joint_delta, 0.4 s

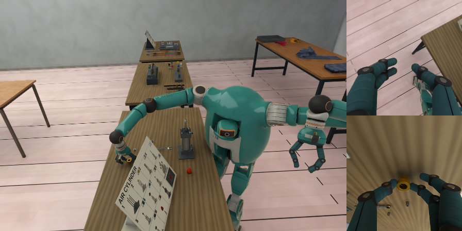R joints 78 60 -75 55 -88 95 -109, 512 -431 31, -27 -9 -96, 50 -87 -6, 35, tips 0 -23 146, 12 40 147, -12 17 147. L joints 131 121 -88 127 -77 94 -47, 331 421 338, 42 8 -91, 16 -99 -2, 30, tips 0 24 146, 12 -23 147, -12 -23 147. Torso joints 480. Base. Camera 1110 440 940, -66 -55 -51, -63 78 -3

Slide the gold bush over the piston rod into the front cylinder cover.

R491506502515497484508485t500508498i500500500m500489496 L500500500500500500500499t500501500i500500500m500500500 B500500500
